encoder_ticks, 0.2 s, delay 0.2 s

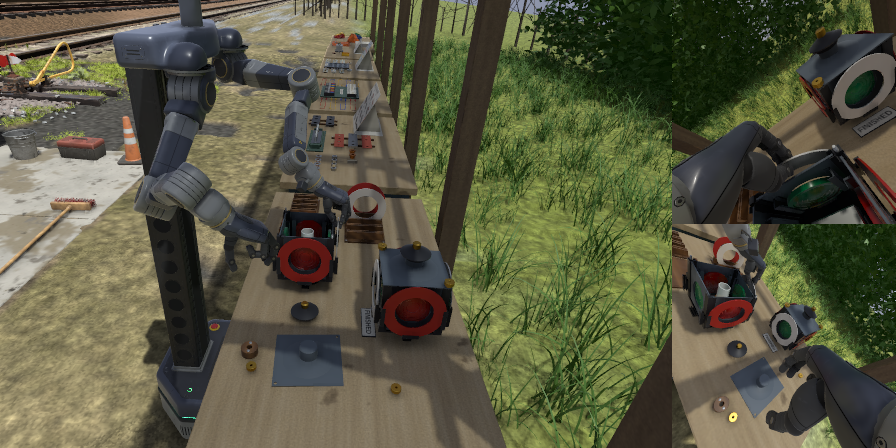R joints 97 49 -39 75 70 -106 -72, 294 -572 302, 0 0 -100, 87 50 0, 58, tips 15 10 124, 24 83 125, 6 83 125, -10 40 66, -21 39 59. L joints -30 83 -123 59 52 -66 113, 484 -191 201, 13 0 -99, -99 -2 -13, 0, tips 15 -41 124, 24 -51 126, 6 -52 124, -10 -43 56, -22 -41 51. Torso joints 820. Base. Camera 480 -1352 841, 0 87 -48, 100 3 5
3152,2606,1608,2906,2841,841,1231,58,15,10,124,24,83,125,6,83,125,-10,40,66,-21,39,59,1712,2991,645,2716,2642,1294,3332,0,15,-41,124,24,-51,126,6,-52,124,-10,-43,56,-22,-41,51,820,0,0,2048

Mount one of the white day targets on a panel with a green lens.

3152,2606,1608,2905,2841,841,1231,57,15,10,124,24,83,125,6,83,125,-10,40,65,-21,39,59,1709,2980,645,2705,2634,1299,3335,0,26,-92,83,14,-17,103,3,-27,106,-10,-43,55,-21,-41,52,820,0,0,2048
